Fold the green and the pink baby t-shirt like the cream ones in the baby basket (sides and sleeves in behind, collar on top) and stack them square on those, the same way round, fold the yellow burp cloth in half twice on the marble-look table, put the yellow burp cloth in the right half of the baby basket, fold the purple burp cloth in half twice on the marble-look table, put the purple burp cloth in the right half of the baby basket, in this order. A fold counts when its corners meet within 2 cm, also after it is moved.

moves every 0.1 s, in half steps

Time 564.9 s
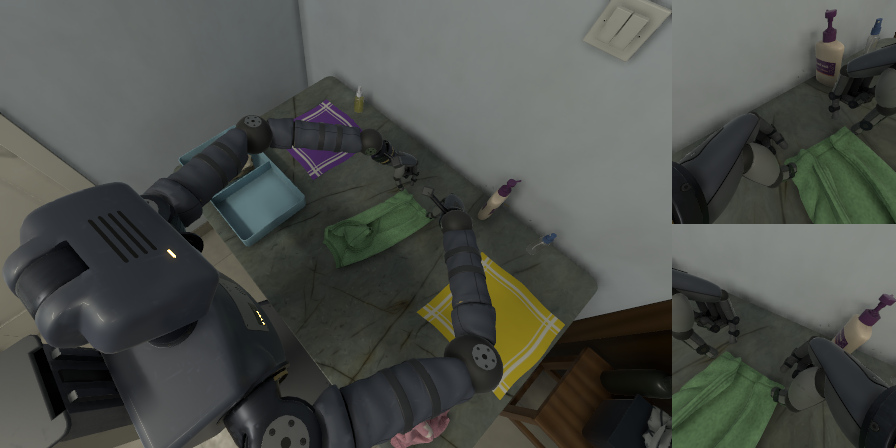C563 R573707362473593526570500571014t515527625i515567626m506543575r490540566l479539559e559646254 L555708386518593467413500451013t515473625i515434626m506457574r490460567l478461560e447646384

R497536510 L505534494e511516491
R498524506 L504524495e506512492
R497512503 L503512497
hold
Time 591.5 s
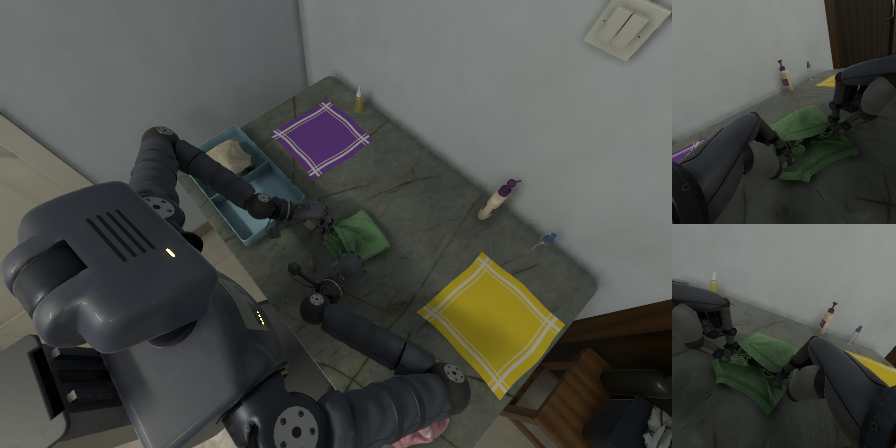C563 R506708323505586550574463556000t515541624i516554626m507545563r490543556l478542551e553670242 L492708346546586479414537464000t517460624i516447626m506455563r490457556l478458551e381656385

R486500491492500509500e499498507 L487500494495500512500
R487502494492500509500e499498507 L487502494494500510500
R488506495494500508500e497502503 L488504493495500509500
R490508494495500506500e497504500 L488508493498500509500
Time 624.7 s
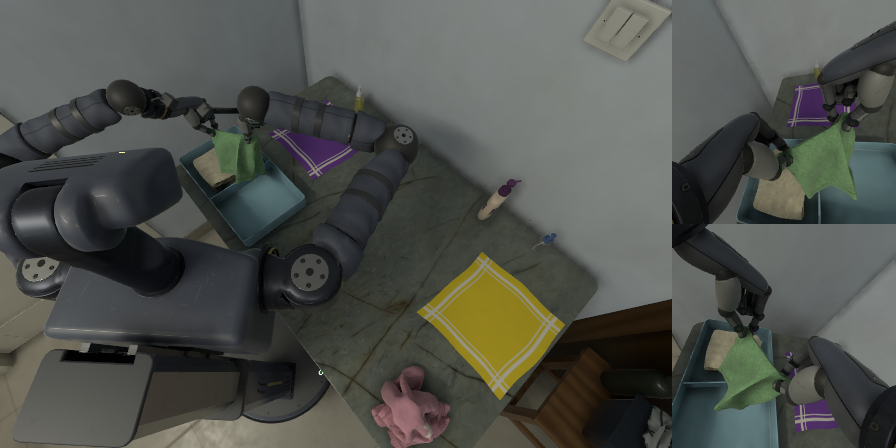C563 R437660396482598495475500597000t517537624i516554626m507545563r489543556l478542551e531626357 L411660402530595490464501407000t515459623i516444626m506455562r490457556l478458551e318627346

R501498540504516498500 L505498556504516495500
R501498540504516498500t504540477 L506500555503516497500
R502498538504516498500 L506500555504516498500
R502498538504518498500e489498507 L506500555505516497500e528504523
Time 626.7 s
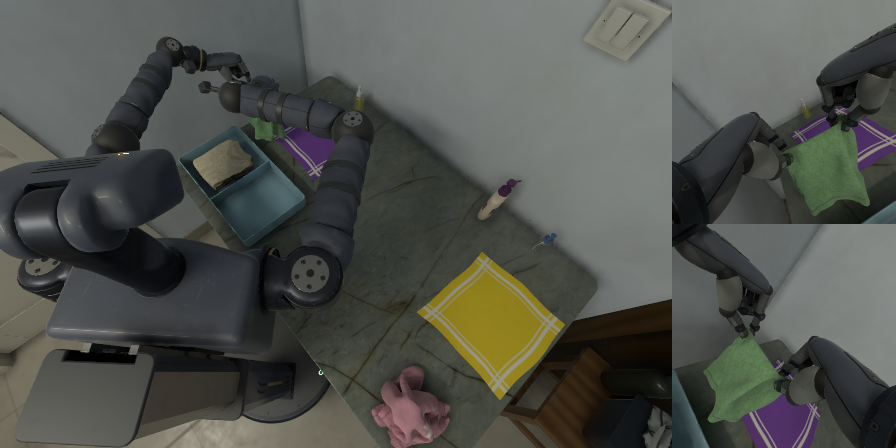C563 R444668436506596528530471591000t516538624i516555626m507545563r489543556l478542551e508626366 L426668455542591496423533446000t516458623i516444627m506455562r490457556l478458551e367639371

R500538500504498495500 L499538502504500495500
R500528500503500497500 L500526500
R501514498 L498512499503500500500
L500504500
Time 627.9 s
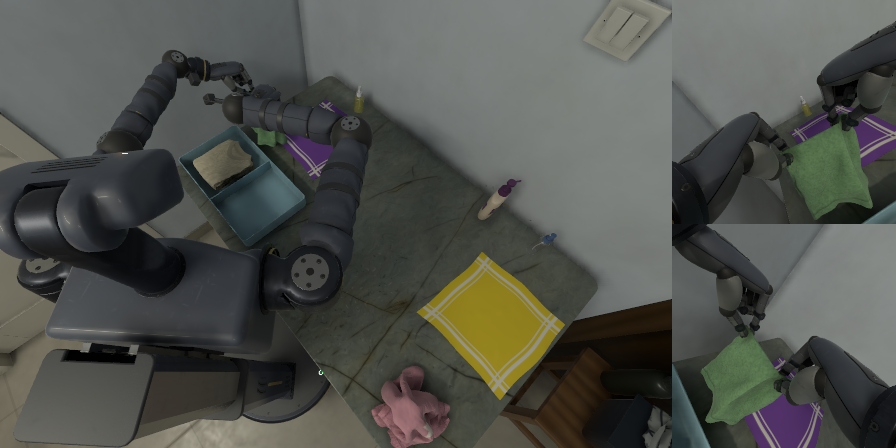C563 R444675436508595530529469591000t516538624i516555627m507545563r489543556l478542551e508630366 L426674456544590498423536447000t516458623i516443627m506455562r490457556l478458551e366644370

hold
hold
hold
hold
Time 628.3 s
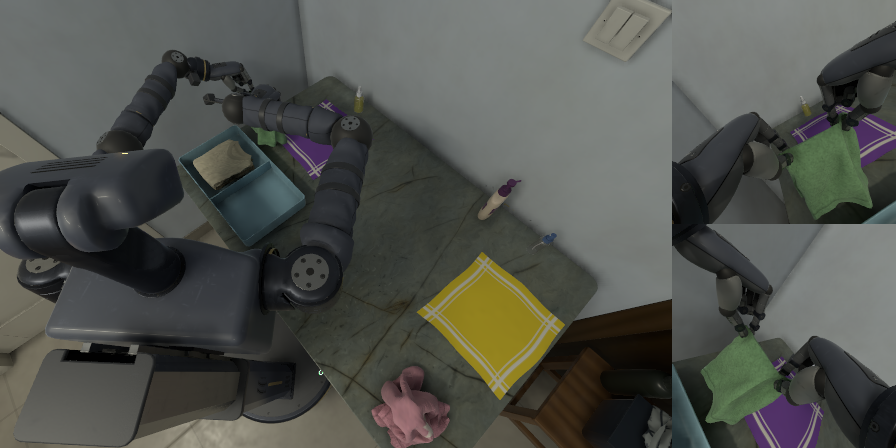C563 R444675436508595530529469591000t516538624i516555627m507545563r489543556l478542551e508630366 L426674456544590498423536447000t516458623i516443627m506455562r490457556l478458551e366644370

hold
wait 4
R495504496 L495504496501500498500
R494508492503500500500 L492508491
R488512487 L488512487500498497500
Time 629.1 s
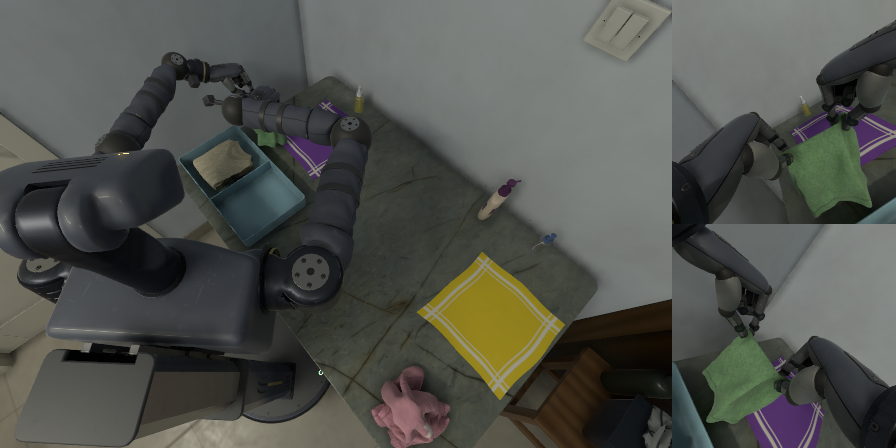C563 R444676435508595531529468590000t516538624i516555627m507545563r489543556l478542551e507630366 L426675455544590498424537447000t516458623i516443627m506455562r490457556l478458551e364645370

R483514483503500497500 L483514483501498496500e455516488
R478516479 L477514481e453518484
R475514477501500498500 L474512478503500497500e455522483
R472512474501500498500 L474512475e454522480
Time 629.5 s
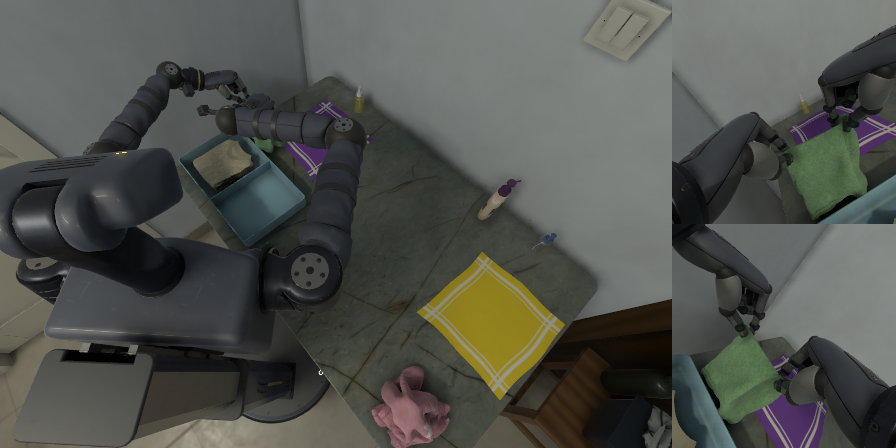C563 R439679431509594532528467590000t516539624i516555627m507545563r489543556l478542551e504632367 L421679451546589500425539447000t516458623i516443627m506455562r490457556l478458551e354650366

R471510476503500497500 L471510476501500498500e454516480
R471510473 L469510474501500498500
R471510473501500498500 L468510473501502498500
R471510473501500498500 L469508474503502497500
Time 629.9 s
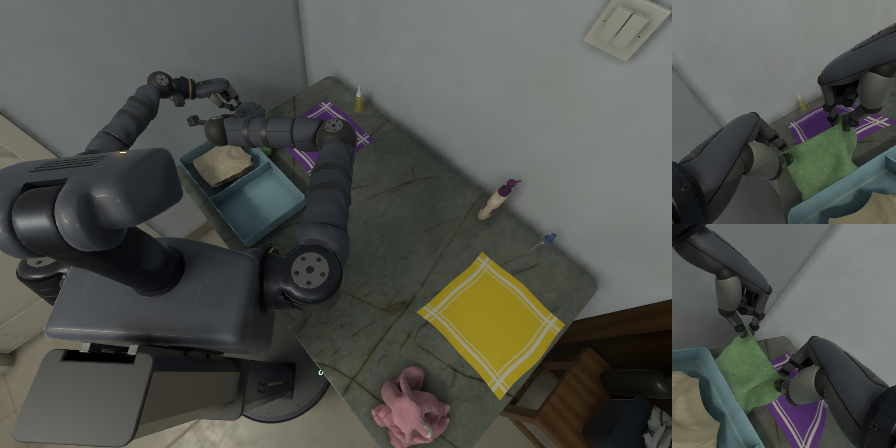C563 R433681425511594533528465589000t516539624i516555627m507545563r489543556l478542551e499633368 L414681445547588501425540448000t516458623i516443627m506455562r490457556l478458551e344653361

R472510474501500498500 L472510474
R471512476501500498500 L472512474500500497500
R471512476501500498500e473504501 L471514476500500497500t505464478
R471512476501500498500e473500501 L472514477501500498500
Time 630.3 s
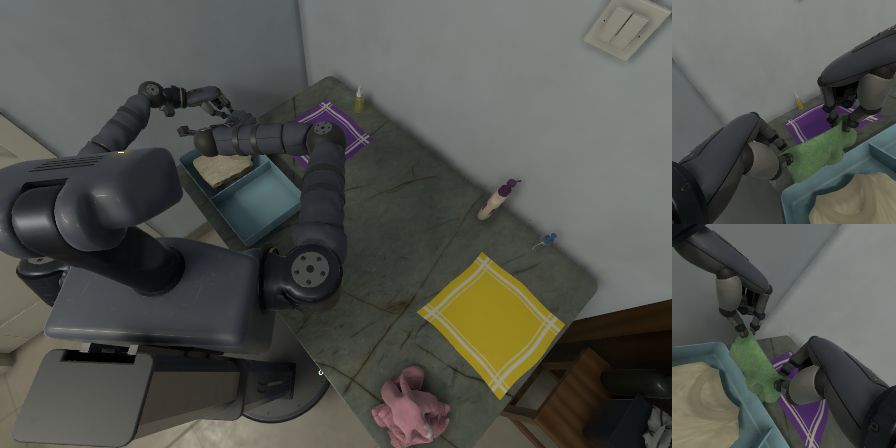C563 R426684420512593534527464589000t516539624i516555627m507545563r489543556l478542551e493635368 L408684439549587501426542448000t516458623i516443627m506455562r490457556l478458551e336657356

R474514475501500498500 L472512477501500498500
R474516475501500498500 L471514476501500498500
R472514474501500498500 L471514476
R472514474501500498500e474524497 L474516475501500498500
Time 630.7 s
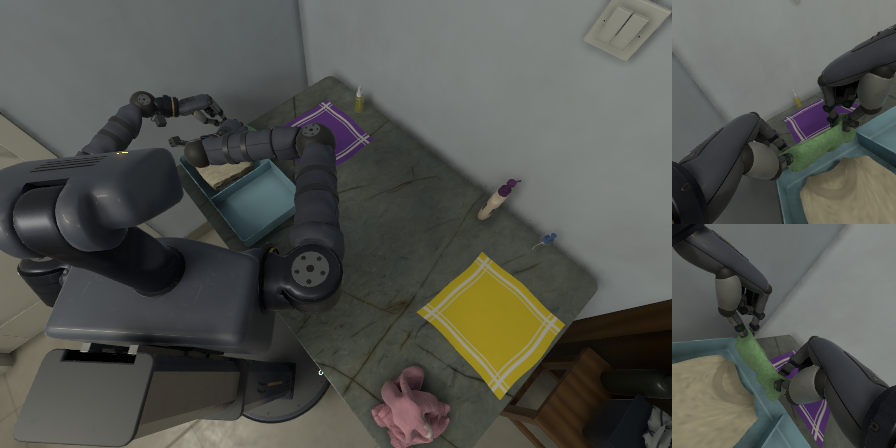C563 R420687414513593535527462589000t516539624i516555627m507545563r489543556l478542551e486637368 L402687434549587502426543448000t516458623i516443627m506455562r490457556l478458551e329659350

R471514476501500498500e475534495 L474512475
R474514475501500498500e475544492 L471514476501500498500
R474514475e476544491 L471516476
R471512476501500498500e473544488 L472512477
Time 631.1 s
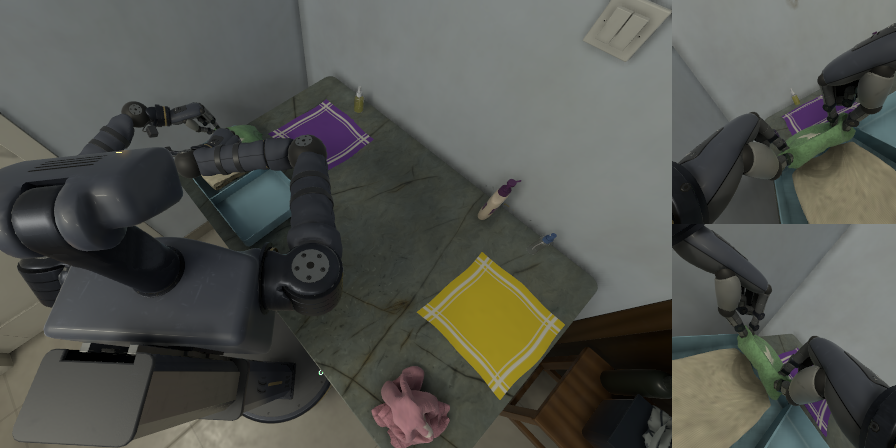C563 R414690409514592536526461588000t516539624i516555627m507545563r489543556l478542551e481646367 L396690429550586504427545448000t516458623i516443627m506455562r490457556l478458551e323661344

R472514474e473540488 L474512475501502498500
R474514475e472526490 L471514476
R474512475e474516491 L472514477
R474512478e475520489 L476512479
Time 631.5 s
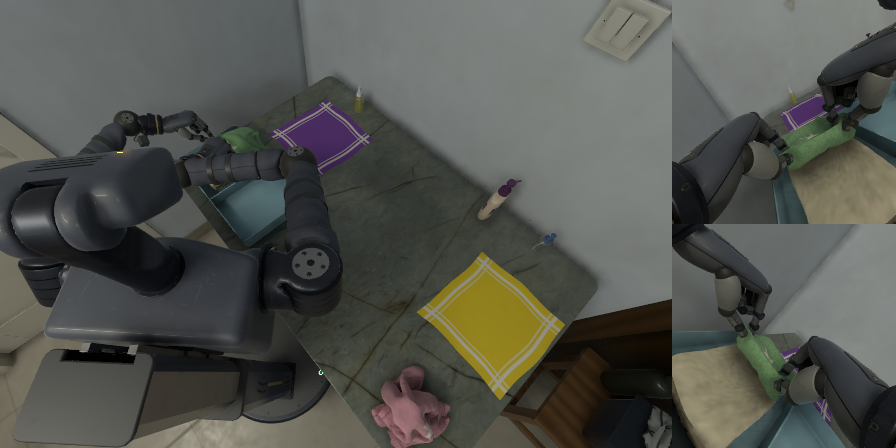C563 R408693404515592536526461588000t516539624i516555627m507545563r489543556l478542551e475652364 L390693423551586504427546449000t516458623i516443627m506455562r490457556l478458551e319662338

R479510482501500498500e478530486 L480510480501500498500
R484508484 L483506486
R491506489 L489504491
L494502495
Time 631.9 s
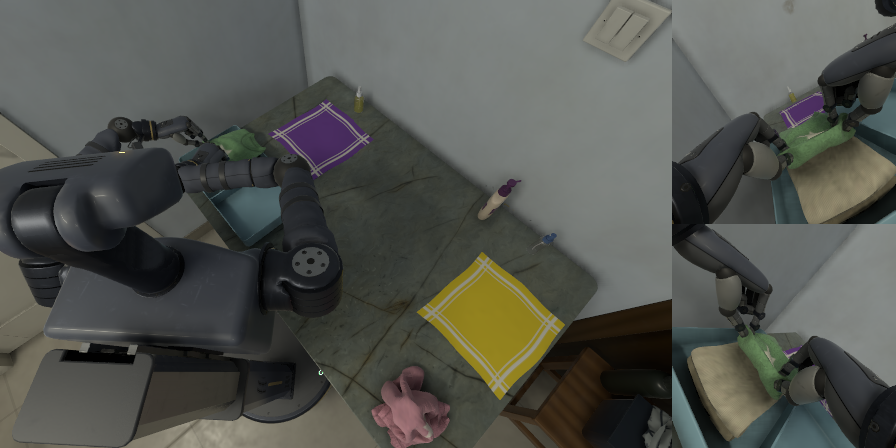C563 R404695400515592537526460588000t516539624i516555627m507545563r489543556l478542551e471657362 L386695420552586504427546449000t516458623i516443627m506455562r490457556l478458551e316663334

R498500499
hold
hold
R500500497 L498500499
R497502495 L495502496
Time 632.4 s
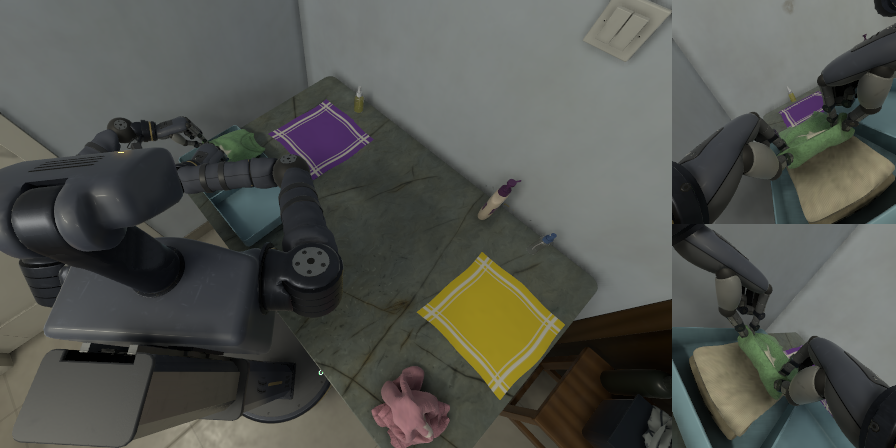C563 R404695400515592537526460588000t516539624i516555627m507545563r489543556l478542551e470657362 L385695420552586504427546449000t516458623i516443627m506455562r490457556l478458551e316663334

R491502492 L491502492
R488502490 L488504490499500502500
R485504487499500502500 L485506487
R482506485 L483506486497500500500
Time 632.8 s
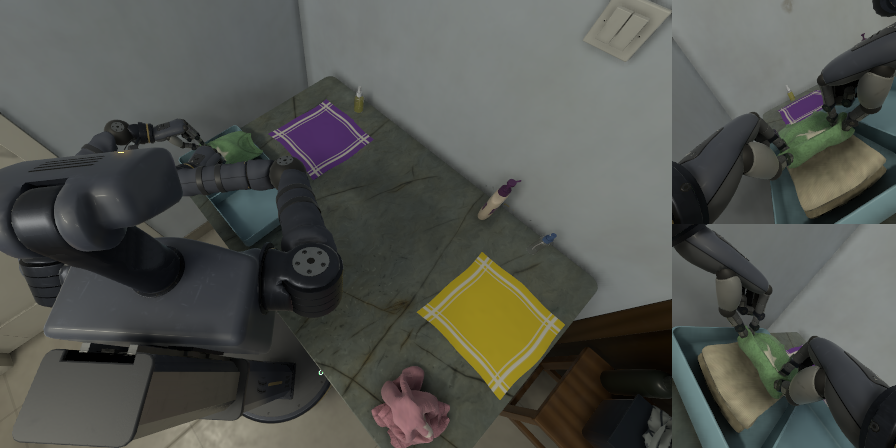C563 R401696398515592536526461588000t516539624i516555627m507545563r489543556l478542551e468657361 L383696418551586504427546449000t516458623i516443627m506455562r490457556l478458551e314663332

R483508486 L482506487
R483508486499500502500 L483506489499500502500
R483506486 L485508487
R485508487 L485508487499500502500e489490488
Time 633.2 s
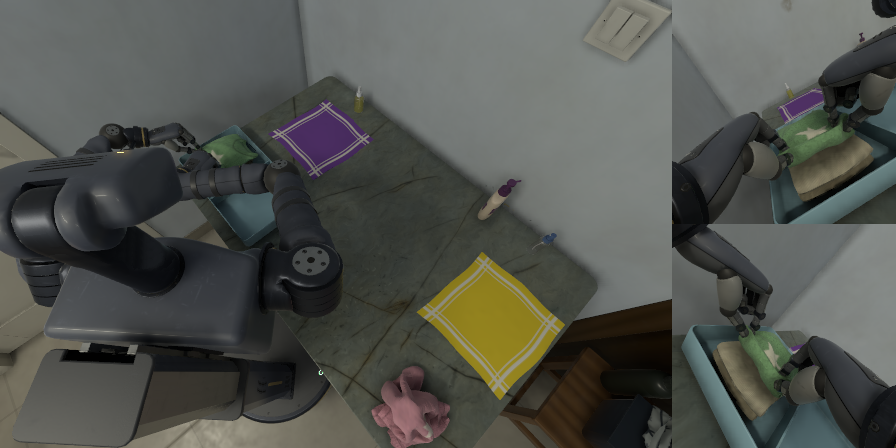C563 R397698395514592536527462589000t516539624i516555627m507545563r489543556l478542551e464659359 L379698415550586503427544448000t516458623i516443627m506455562r490457556l478458551e312662329

R486508488500498503500 L485508487499500502500
R486508488 L486506491
R491506492499500502500 L491506492
R494504495e494510495 L494504495499500502500
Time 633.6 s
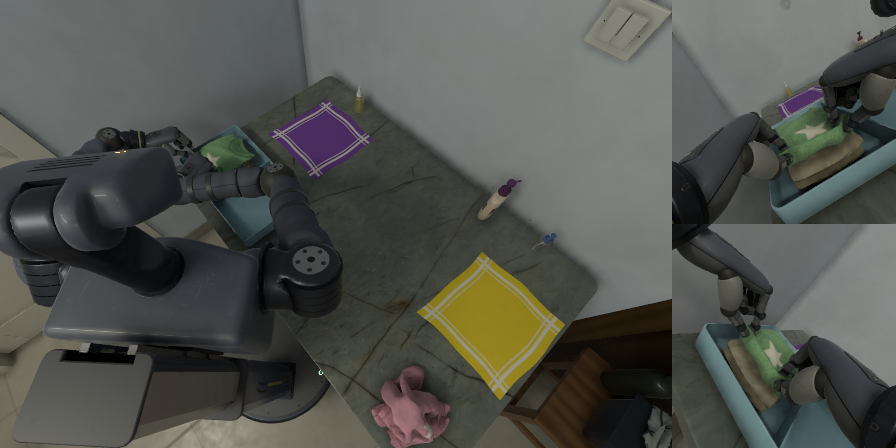C563 R394699393513593535527462589000t516539624i516555627m507545563r489543556l478542551e462660358 L376699412550587502426544448000t516458623i516443627m506455562r490457556l478458551e310661327

Re497510495 L497502497
hold
hold
hold
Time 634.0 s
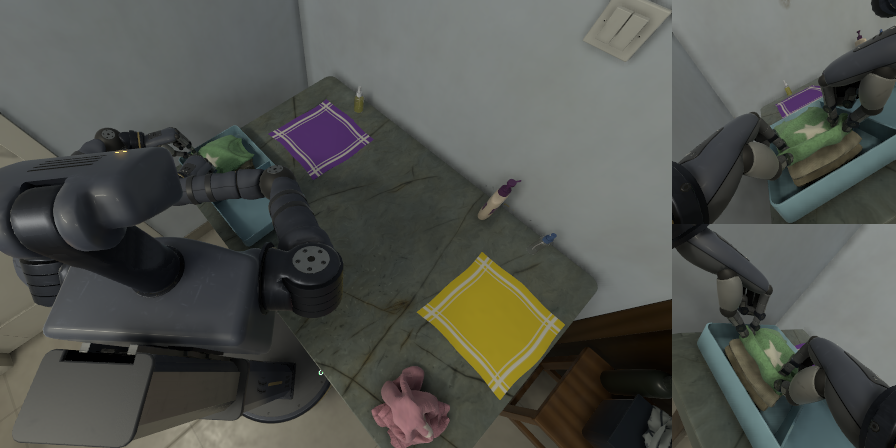C563 R394700392513593535527463589000t516539624i516555627m507545563r489543556l478542551e462661357 L376699412549587502426543448000t516458623i516443627m506455562r490457556l478458551e310661327

R500498500499500502500t505538478i510454470 L500500500499500502500t505465479i510543474
R503496500496500505500t503528486i507466481m500500502r500499502l500499501 L500498500496500505500t503475487i507534482m500500502r500501502l500501501
R503496500495500506500t501506497i502491495m500498507r500499503l501499502 L500494500495500506500t500498498i502510495m500501507r500502506l501503503
R502496501496500505500t500489500i499511499m499500508r501498508l501498507 L502494501496500505500t499514501i499490499m500503508l501502507
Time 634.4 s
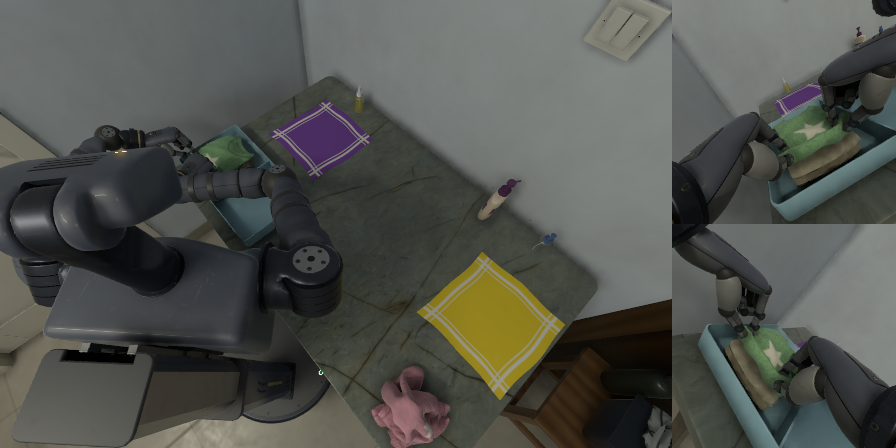C563 R394699392510594533528466590000t516537624i516556626m507543567r490541558l478541553e463662357 L376699412547588499425539447000t516460623i516444626m506456567r490458560l478460553e310660327

R502496501496500505500t500487501i499513499m499500509r500499505 L502496501496500505500t499516502i499487499m500501508r500501504
R500496500496500505500t499486501i498514499 L500496500496500505500t499516501i499485499m500500505r500500502l500500504
R500498500497500503500t499493501i499507500r500500502l500499502 L500496500497500503500t499508501i499493500m500500502r500500502
Rt500499500i500501500l500500502 Lt500501500i500499500m500500502r500500502l500500502
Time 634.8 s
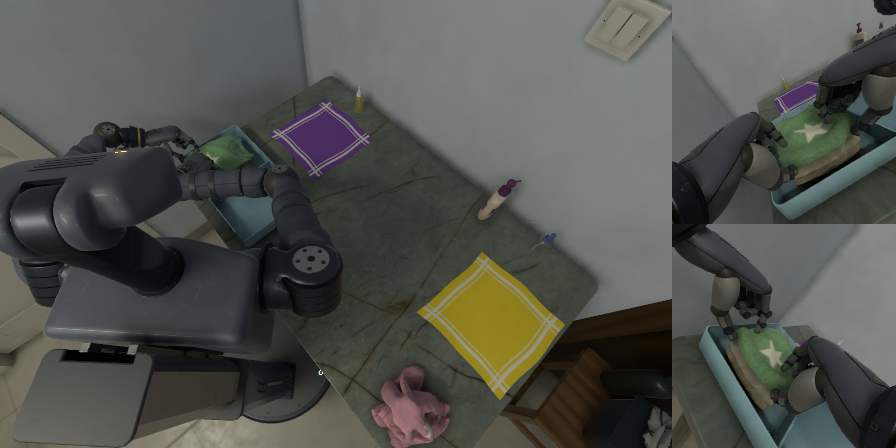C563 R394698392507595530529469591018t515524625i515570625m506544574r490540564l478539558e464662358 L376698412544590497424536446018t515476624i515430625m507457573r490459563l478461558e310658328

Rr500500502 Lr500500502
Rr500500502 Li500502500
Rt500501500 Lt500497500i500501500r500501502
Rt500504500i500498500 Lt500493499i500504499m500499499r500501500l501500499
R501498498t500508498i500493498m500500498r500500498l501500498 L503498500t501489498i501508498m500500497r500500497l501500497
R501488498497500503500t501513497i501489497m500500497r500500497 L502488501499500502500t500502500i500500501m499500500r500500501l501500500
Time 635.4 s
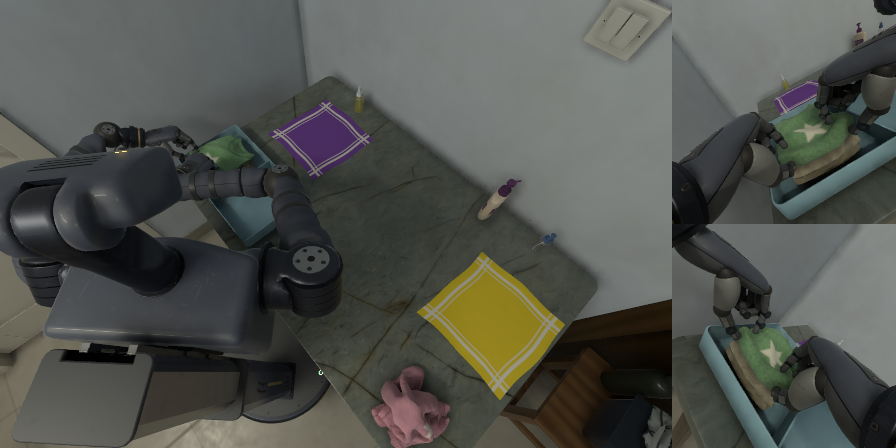C563 R394698392507595530529469591012t515529624i516566625m506544574r490540566l479540559e464662358 L376698412544590497424536446008t515469624i516435624m507456573r490459564l479461559e310658328

R502476501496500505500t501508498i501493498m500500497l501500497 L499476502496500505500m500500501l500500501
R502474501496500505500t500501500i500500501m500500497r500500497 L499474502495500506500i499496501r500500502
R503484500t499497501i499503501m500500497r500500497l500500498 L502486501
Rt499496501i499503501m500500497l500500498
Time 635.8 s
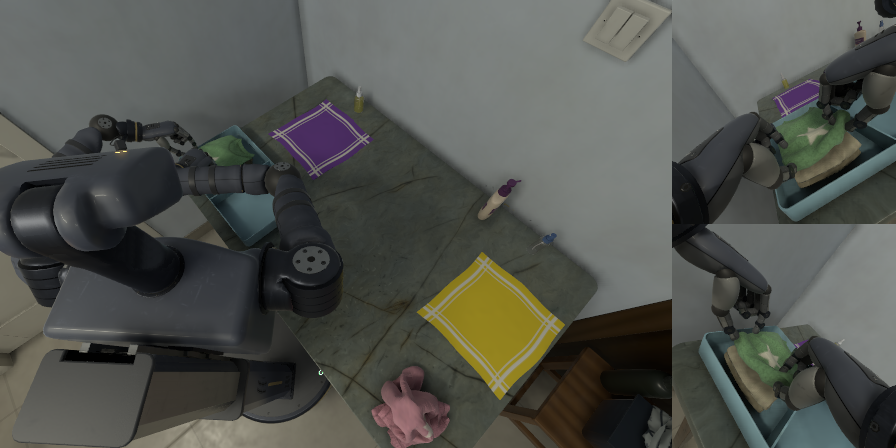C563 R394694392504596528530472591004t516534623i516562624m506544569r490540562l479540556e465660359 L376694412541591495423532445014t515474624i515432625m507457574r490459566l479461560e310656330

R500500500t500498501r500501499l500501498
R500500500m500500501r500501500l500501500
Rt500499501r500501501l500500501
Rm500500503r500500502l500499502
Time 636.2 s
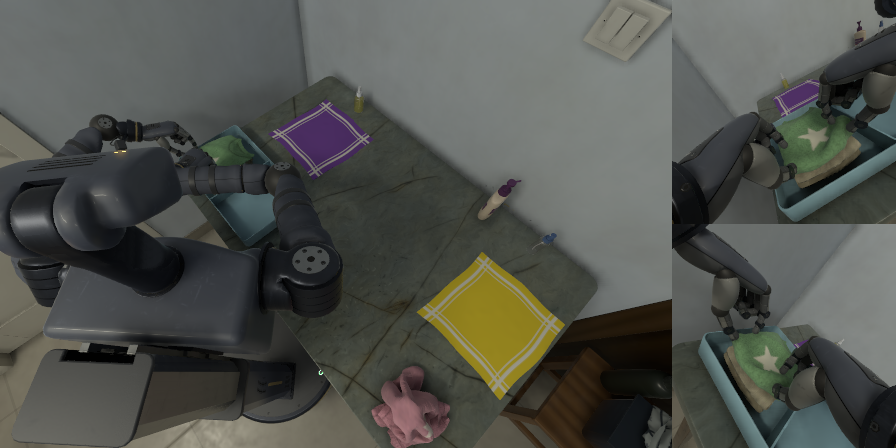C563 R394694392504596528530472591008t515532624i516564625m506544569r490541561l479540555e465660359 L376694412541591495423532445014t515474624i515432625m507456574r490459566l479461560e310656330

Rt500494501i500504501l500500503
Rt500495500m500500502r500500502l500500502
Rm500500502r500500502l500500502
Rm500500502r500500502
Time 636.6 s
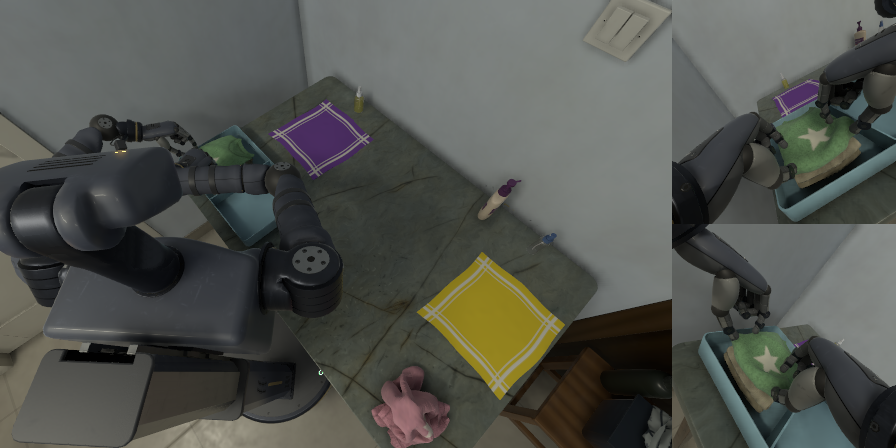C563 R394694392504596528530472591015t515526624i516568626m506543572r490541564l478540559e465660359 L376694412541591495423532445014t515474624i515432625m507456574r490459566l479461560e310656330

Ri499500500m500500502r500500502
Rm500500502
Rr500499501l501499501
hold
Rt500497500i500502500 L500498500t500503500i500498500
R500492500499500502500t500489500i500510500 L500492500499500502500t500511500i500489500
R500480500496500505500t500488500i500512500e505480510 L499482502496500505500t500512500i500488500
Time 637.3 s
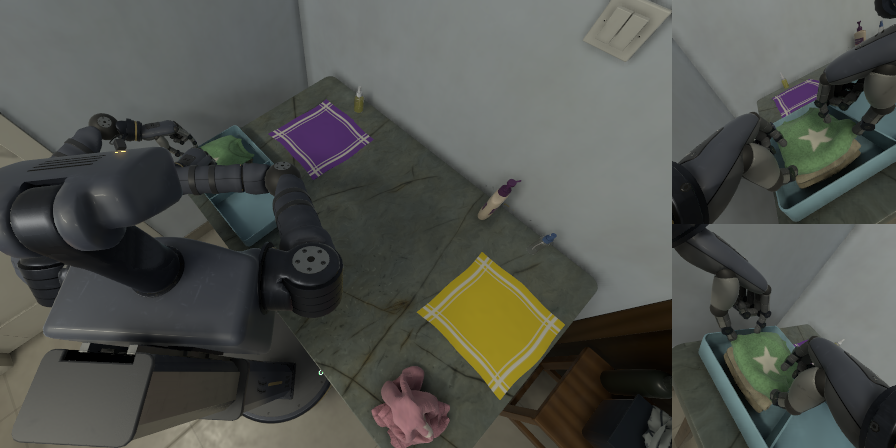C563 R394693392504596527530473592024t515520624i515574626m506543574r490540566l479539560e465660359 L376693412541591494423531445024t515480624i515426626m507456574r490459566l479461560e310656330

R503470500495500506500e508468515 L500470503495500506500
R504464501492498506500e514462517 L502462504495498509500
R511462499492492504500t500498500e523460519 L504458501497494510500
R521460491493488499500e533450523 L508458499500488513500t500501500
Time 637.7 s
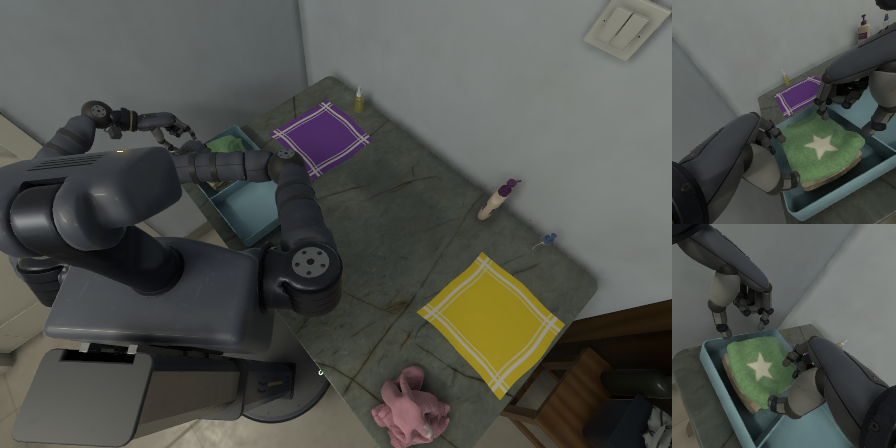C563 R395685392499598522527479594033t515514624i515580626m506543574r490540566l479539560e468652363 L376685413534594492423524441033t515486624i515420625m507456574r490459566l479461560e309651332

R536464486494486498500e543446523 L517458499502486513500
R547466482494484495500e559438523 L521460500502486513500
R556472480494484495500e567438520 L524466499502486513500
R563474478493484496500e569434514 L527468499504488511500
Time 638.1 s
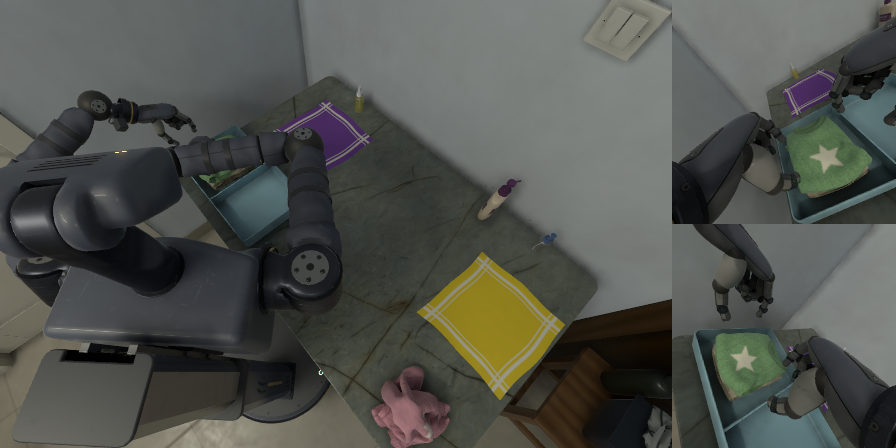C563 R406678388500598518515482597034t515513624i515580626m506543574r490540566l479539560e480639367 L380677413526597498427518433033t515487624i515420625m507456574r490459566l479461560e308646332

R563480478493484496500e572438508 L527472499501488511500
R561484481493486496500e568460503 L527476499501486511500
R557490482495486496500 L525478498501486511500
R554492483498486499500 L524480499499486510500
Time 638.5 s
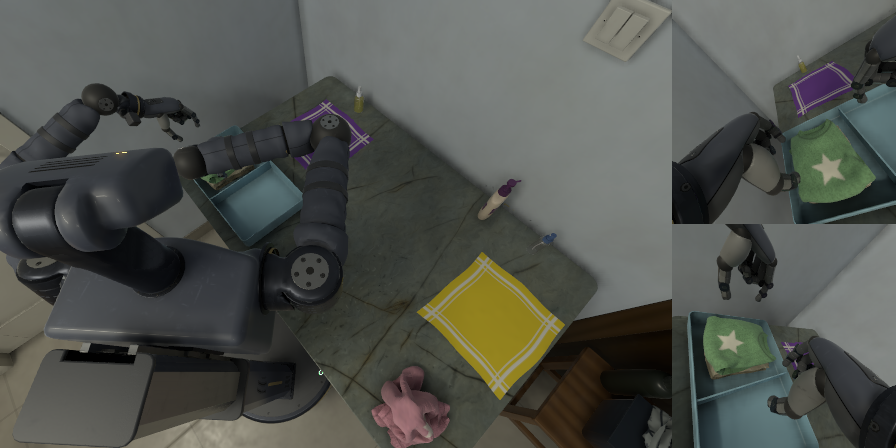C563 R419675383500599515503485599034t515513624i515580626m506543574r490540566l479539560e496630368 L385672413517598501433512426033t515487624i515420625m507456574r490459566l479461560e310643335

R554494485500486500500 L524482499499486510500
R556494487503484500500 L525484498499488510500
R556494487503484500500 L527484496499488510500
R557494485500486500500e573492478 L525484498498486509500
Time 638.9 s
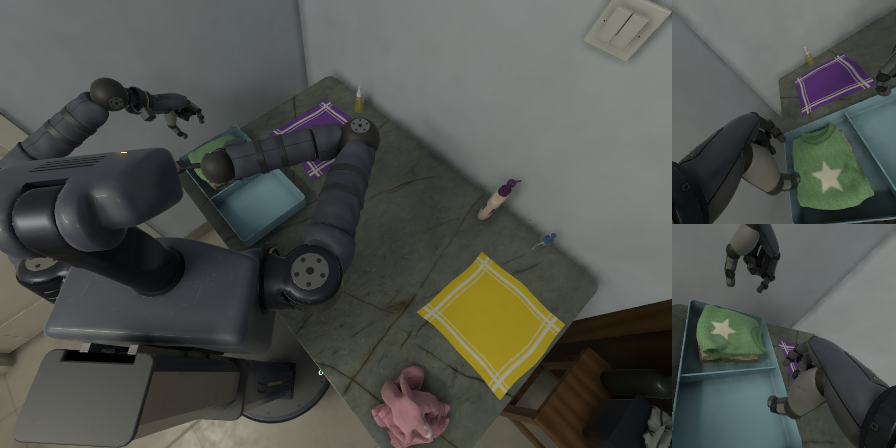C563 R432674380498599516492484598034t515513624i515580626m506543574r490540566l479539560e512630365 L391668413510599501441507420033t515487624i515420625m507456574r490459566l479461560e313640340

R558496486500486500500e576492472 L527486499497486510500
R559498489501486498500e577494468 L528488498498488512500
R556498490503486500500 L527492496499488510500
R547498490502488501500e567510465 L523494498499490507500
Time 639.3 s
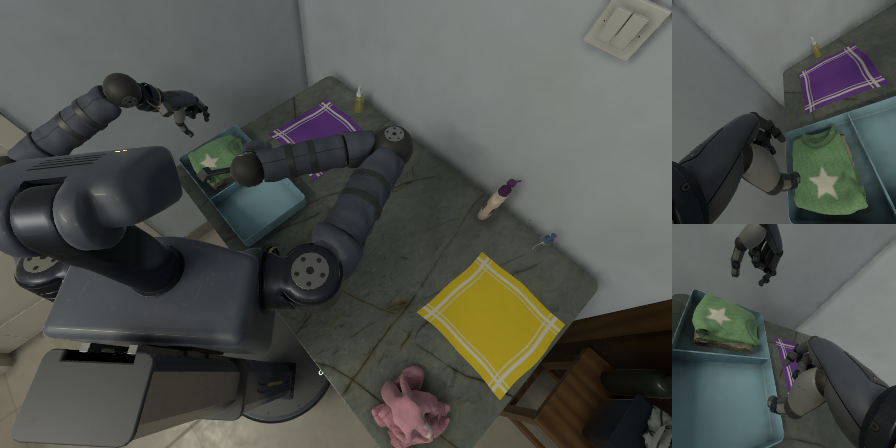C563 R444673377496598517481482597034t515513624i515580626m506543574r490540566l479539560e529629358 L396666412503600500449502414033t515487624i515420625m507456574r490459566l479461560e317637346

R538498493500492500500e551512470 L517496499499492504500
R527500496500494500500e535506477 L511498499499494504500
R513500498e519502487 L506500500
Re505500497
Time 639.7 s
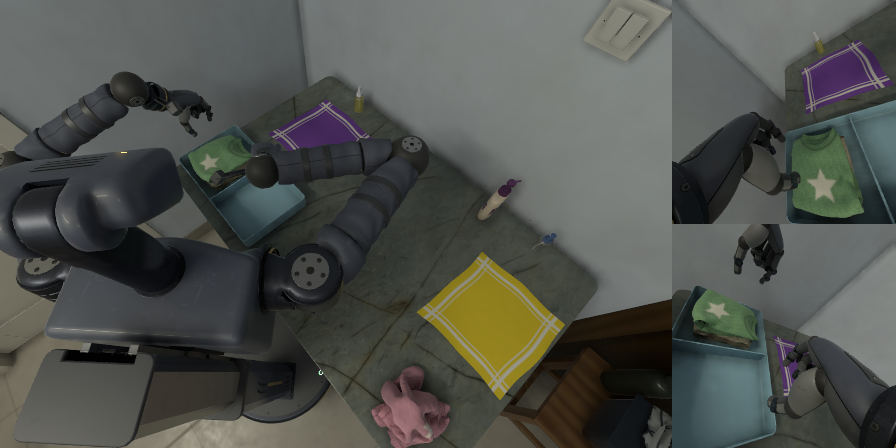C563 R449673376496598517478482596034t515513624i515580626m506543574r490540566l479539560e538631353 L398666412500600500452500413033t515487624i515420625m507456574r490459566l479461560e320637349

hold
hold
B500500498
B499500490
B496500478
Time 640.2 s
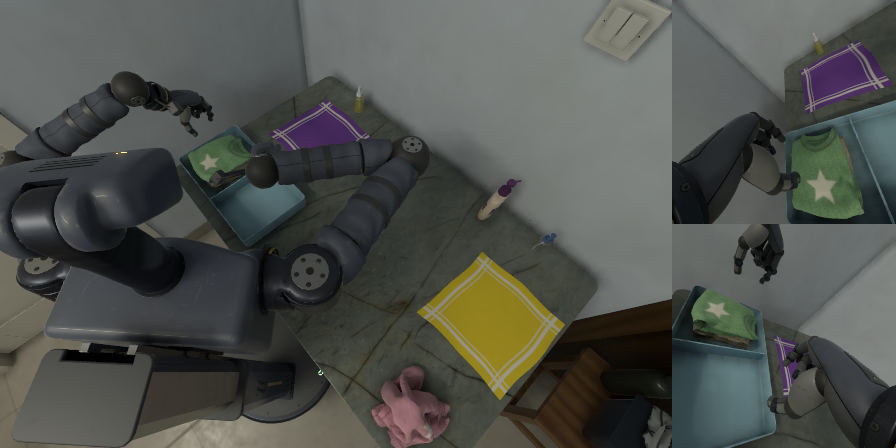C563 R450673376496598517479483596034t515513624i515580626m506543574r490540566l479539560e538630352 L400666412500600500451500413033t515487624i515420625m507456574r490459566l479461560e321637350

R503500500 B494500465
B493500454
R504498498 L504498498 B491500444
B490501436
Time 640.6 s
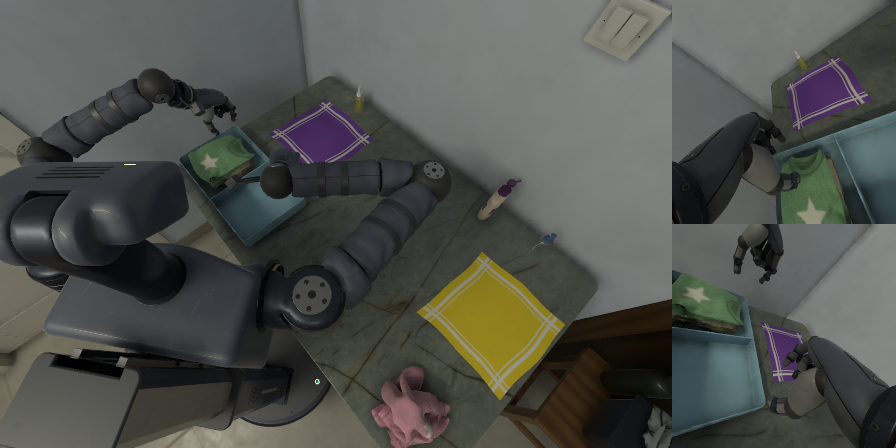C563 R464673370498598517492483598034t515513624i515580626m506543574r490540566l479539560e548630334 L419666412500600500439500421033t515487624i515420625m507456574r490459566l479461560e333637361

B489501430
R501500498 L501498498 B489501427
B488501426
B488501426
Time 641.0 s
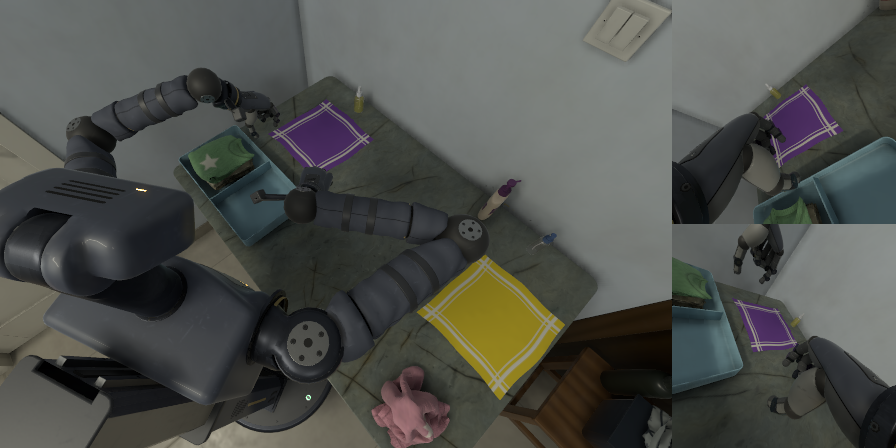C563 R485673355502598517514483597034t515513624i515580626m506543574r490540566l479539560e559630301 L451665407500600500423500436033t515487624i515420625m507456574r490459566l479461560e355637376

B489501430
B490501435
B491501442
B492501451
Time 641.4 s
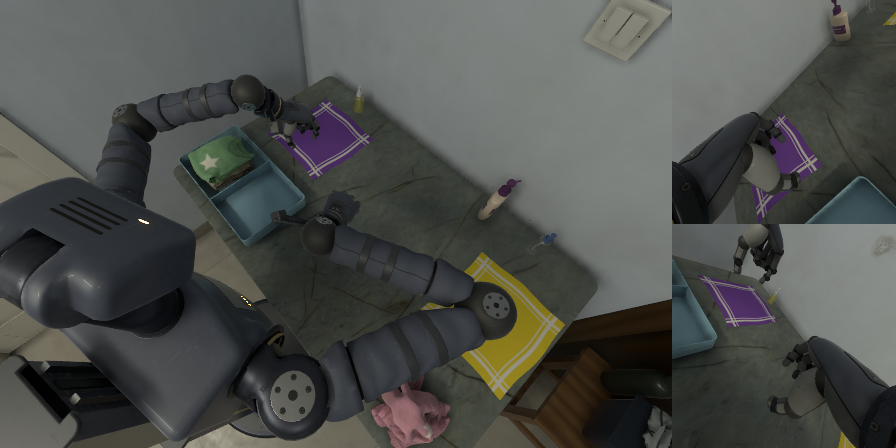C563 R501673338506598517534482593034t515513624i515580626m506543574r490540566l479539560e562631270 L478665396500600500412500453033t515487624i515420625m507456574r490459566l479461560e378637385

B494500462
B496500474
R497500503 L497500503 B498500486
L496502505 B496500495
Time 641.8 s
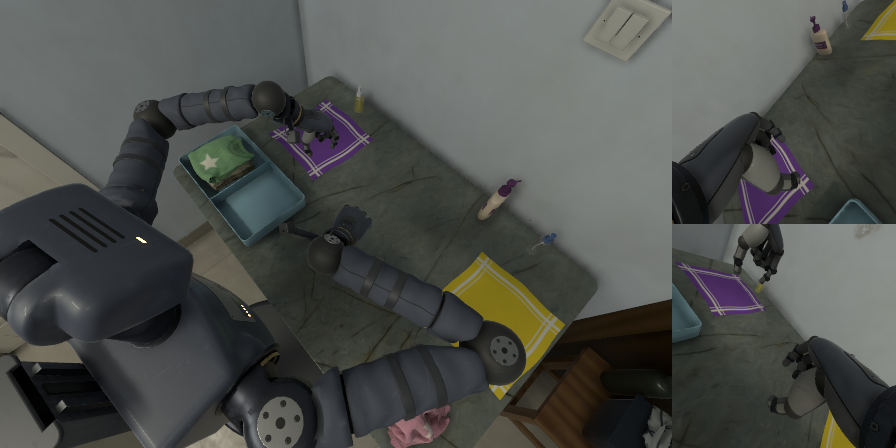C563 R506673330507598516541482589034t515513624i515580626m506543574r490540566l479539560e561631257 L488665389500600500408500461033t515487624i515420625m507456574r490459566l479461560e388637388

B487500495
L497498497 B474500490
B461501484
B450501479
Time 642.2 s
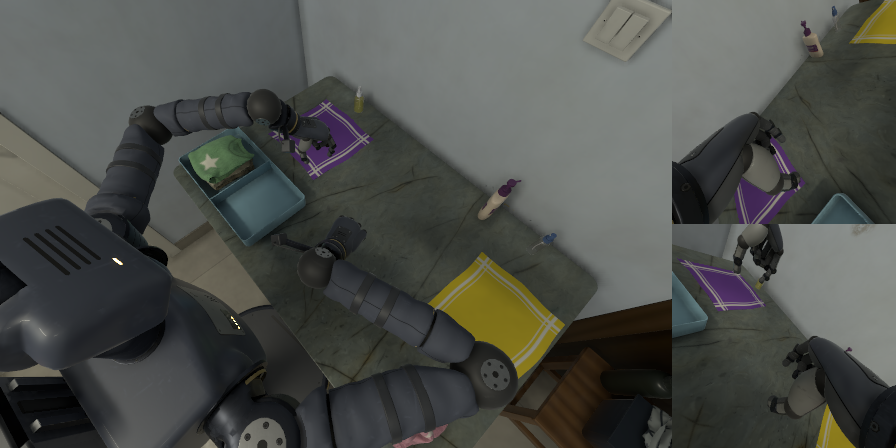C563 R502673320507599515544483588034t515513624i515580626m506543574r490540566l479539560e554631245 L485666380500600499407500464033t515487624i515420625m507456574r490459566l479461560e385637381

L498496493 B443501477
B441501477
B441501476
B445501477
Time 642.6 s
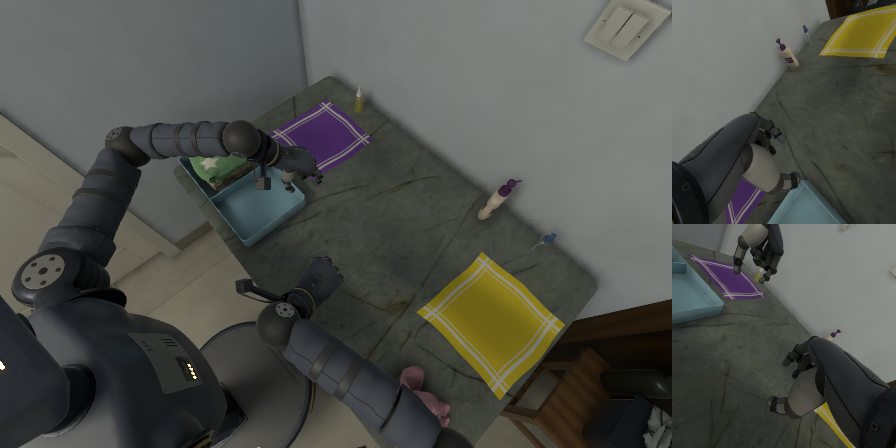C563 R489673295509598515551482585034t515513624i515580626m506543574r490540566l479539560e536631216 L477665356500600500404500471033t515487624i515420625m507456574r490459566l479461560e377637364

B452501480
B462501484
R502502504 B475501490
B489500496
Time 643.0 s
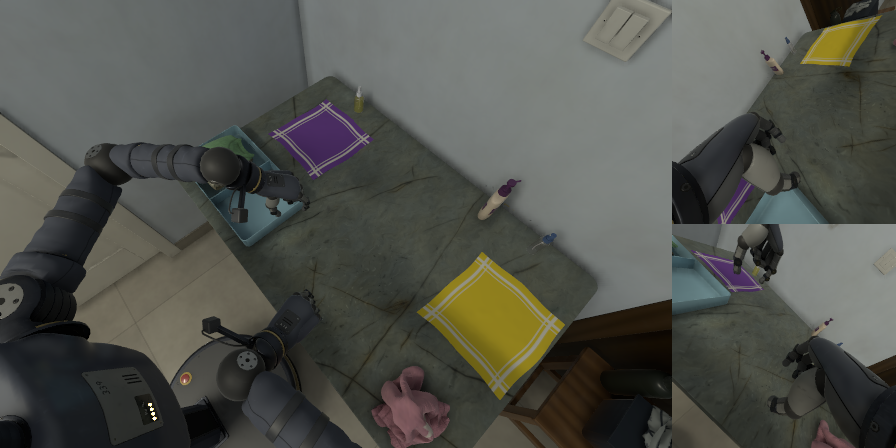C563 R479673278510598515555482582034t515513624i515580626m506543574r490540566l479539560e523631198 L470665339500600500403500476033t515487624i515420625m507456574r490459566l479461560e371637354

hold
hold
hold
hold
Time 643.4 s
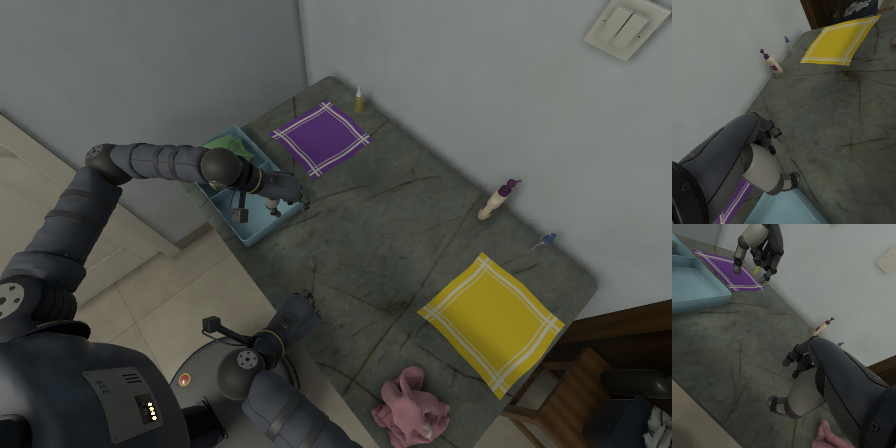C563 R479673279509598515555483582034t515513624i515580626m506543574r490540566l479539560e522631198 L470666340500600500403500476033t515487624i515420625m507456574r490459566l479461560e371637354

R506500490499500502500t500503500i500497500 B500500500
R519504484t500505500i500495500
R531506476498502506500t501519497i502482497m500500498r500501498l500501498
R538506464496502507500t500505500i500495500m500500501r500501500l500501500
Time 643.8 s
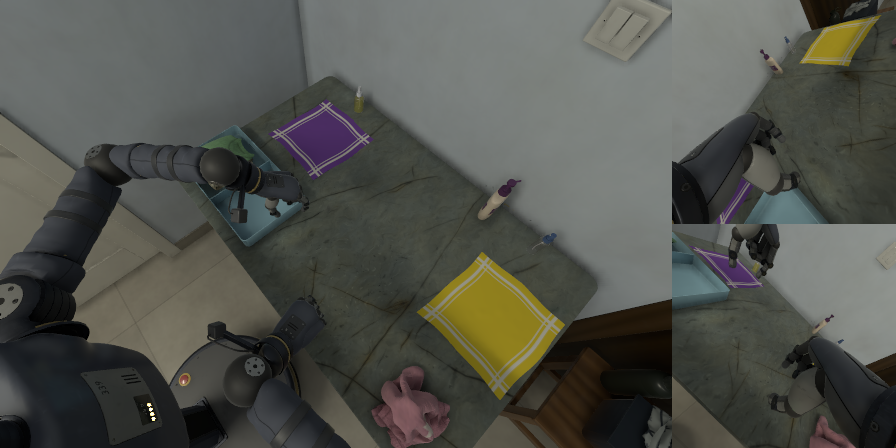C563 R482674275507599513556485582023t515520624i515573625m506543574r490540565l479539559e523631191 L470666340500600500403500476033t515487624i515420625m507456574r490459566l479461560e371637354

R546510455496502507500t501517497i502483497m500500498r500500498l500500498
R550512450495502509500t500493501i499507501m500500501r500500501l500500501
R551514449494502510500
R551514449495502509500l500500501e481494408
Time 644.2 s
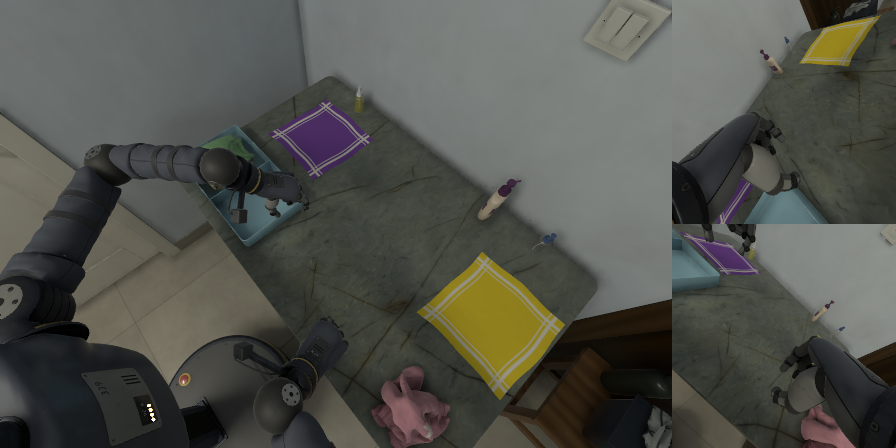C563 R493676265501600510558492581019t516523624i516571625m506543574r490540565l479539559e521632171 L470665340500600500403500476033t515487624i515420625m507456574r490459566l479461560e371637354

R549514448495504509500
R547514448495504509500
R547518448496504507500
R547520448498506506500
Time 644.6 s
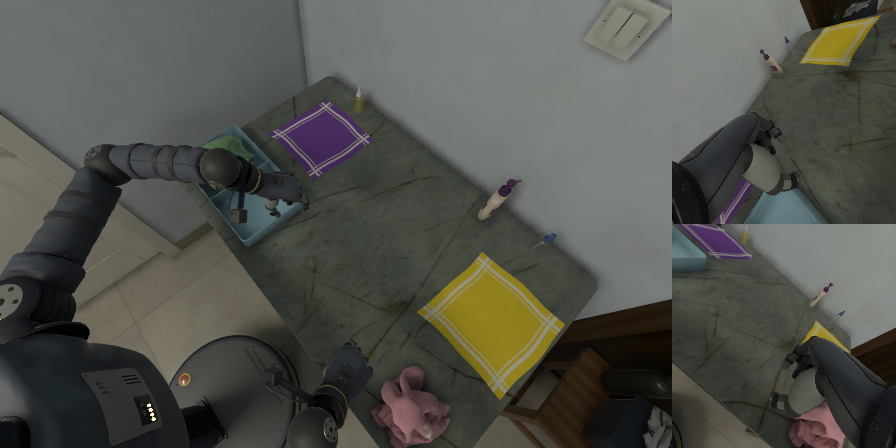C563 R503680253494600506560498580025t515519624i515575625m506543574r490541566l479539559e515632152 L470665340500600500403500476033t515487624i515420625m507456574r490459566l479461560e371637354

R544520445499510504500
R541520443500512503500
R539522441502512501500
R538524443502512501500
